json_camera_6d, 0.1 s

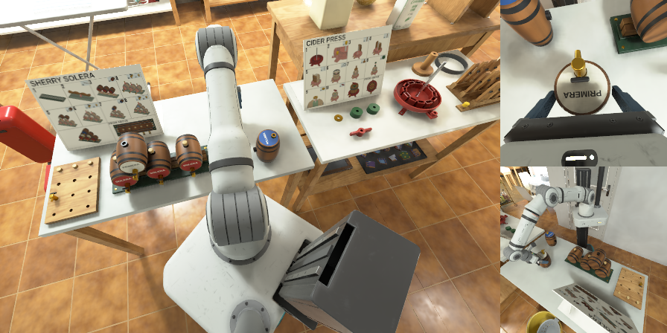R -103 -263 991, 11 86 49, -98 18 -9, 108. Base. Head -55 61. Camera 833, 0 -49 -87
{"arm": {"position": [-0.103, -0.263, 0.991], "rotation": [0.164, 0.472, -0.866, -0.980, 0.177, -0.090], "gripper": 0.108}, "base": [0.000, 0.000, 0.000], "head": [-0.960, 1.064]}

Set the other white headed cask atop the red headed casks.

{"arm": {"position": [-0.102, -0.253, 0.995], "rotation": [0.164, 0.472, -0.866, -0.980, 0.177, -0.090], "gripper": 0.108}, "base": [0.000, 0.000, 0.000], "head": [-0.960, 1.064]}
